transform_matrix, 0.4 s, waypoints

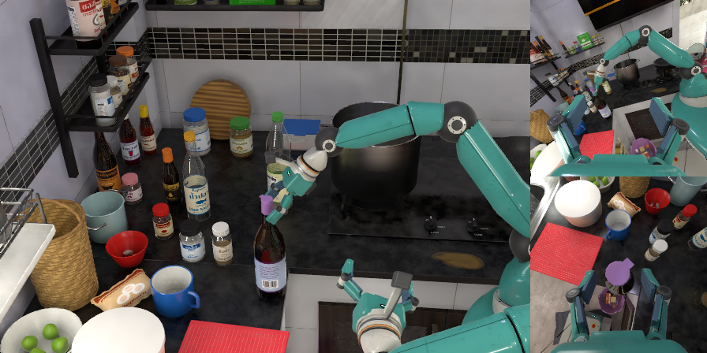R 684 -256 276, 63 18 -76, 27 -96 0, 72. L 435 187 483, 0 -100 -7, -93 2 -36, 96. Camera 485 1043 1267, 13 -82 -56, -99 -13 -4
right matrix: 0.731 0.268 0.628 0.684 0.202 -0.963 0.176 -0.256 0.652 -0.002 -0.758 0.276; gripper: 0.072
left matrix: -0.358 -0.934 0.003 0.435 -0.066 0.022 -0.998 0.187 0.931 -0.358 -0.070 0.483; gripper: 0.096

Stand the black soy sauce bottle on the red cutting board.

right matrix: 0.730 0.268 0.629 0.686 0.201 -0.963 0.177 -0.255 0.653 -0.003 -0.757 0.254
left matrix: -0.359 -0.933 0.003 0.434 -0.066 0.022 -0.998 0.187 0.931 -0.358 -0.070 0.483
